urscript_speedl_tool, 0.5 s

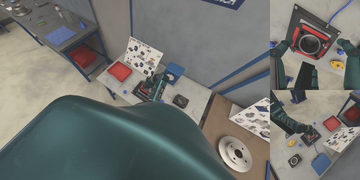R 135 751 377, 0 100 -1, 78 0 -63, 138, tips 0 -77 153, 67 39 152, -67 39 153. Base. Camera 903, 0 90 43, 100 0 0

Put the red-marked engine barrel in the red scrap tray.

speedl(in_tool([0.005, -0.076, 0.000, -0.01, -0.01, -0.07]), a=5)
rq_move(17)
set_thumb([0.000, 0.000, 0.000])
set_index([0.000, 0.000, 0.000])
set_middle([0.000, 0.000, 0.000])
set_base([0.000, 0.000, 0.000])
